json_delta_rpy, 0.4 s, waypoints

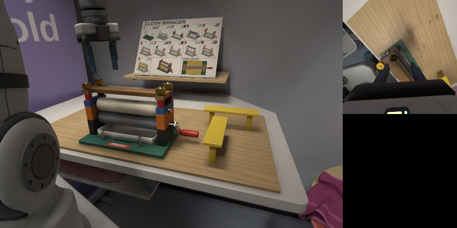R 389 253 220, 2 -4 -100, 98 -19 3, 58. Camera 41 -282 299, 73 58 -36, 62 -79 -2

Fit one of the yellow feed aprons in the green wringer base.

{"arm": {"position": {"x": 96.0, "y": -119.6, "z": -41.6}, "rotation": {"roll": -11.1, "pitch": -4.7, "yaw": 10.5}}}
